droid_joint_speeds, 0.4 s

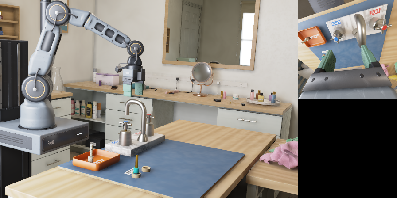R joints -35 9 109 0 62 39, 385 229 259, 1 0 -100, 6 100 0, 72. Torso joints 524. Base. Camera 1169 -1075 470, -47 87 -15, 87 48 5

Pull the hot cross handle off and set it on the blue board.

[-0.18, 0.17, -0.25, 0.00, 0.09, 0.85, 0.24, 0.000, 0.000, 0.000, 0.000]
